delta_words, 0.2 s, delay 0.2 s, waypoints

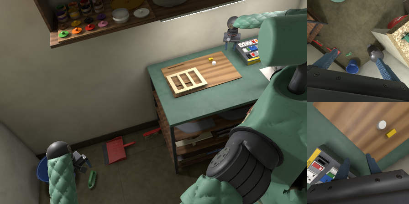R 416 1148 1420, -1 100 0, -96 0 28, 46. L -456 982 440, 0 100 0, -65 0 -76, 110. Base. Camera 2076, -9 76 64, 99 12 0

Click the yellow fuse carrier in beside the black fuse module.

R left 106 down 4 away 1 ccw 23 L away 1 tipaway 0 B500500500
